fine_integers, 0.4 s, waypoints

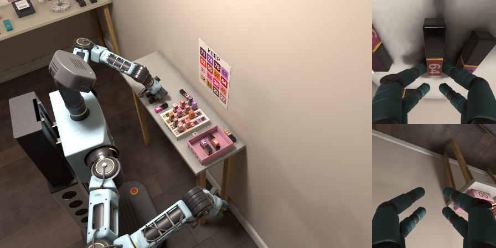R 374 -432 186, 41 22 -88, -48 88 0, 27, tips 19 -22 131, 19 21 131, -19 21 131, -19 -21 131. L 449 303 24, 45 10 -89, -21 98 1, 18, tips 19 18 130, 19 -16 131, -19 -14 131, -19 16 131. Base. Camera 123 -836 1228, 23 58 -78, 91 -42 -4
37358,-43188,18633,-6545,25839,1631,2680,1857,-2151,13109,1857,2149,13143,-1857,2150,13143,-1857,-2147,13144,44947,30305,2430,-2808,26548,782,1782,1873,1775,13050,1857,-1628,13117,-1857,-1430,13065,-1857,1638,13086,0,0,0

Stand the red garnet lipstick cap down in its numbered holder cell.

37341,-43194,18638,-6542,25837,1638,2689,1857,-2150,13072,1857,2140,13148,-1857,2140,13148,-1857,-2136,13149,44930,30253,4836,-2806,26547,783,1493,1874,1683,13012,1857,-1461,13055,-1857,-1431,13053,-1857,1658,13155,-1,3,0
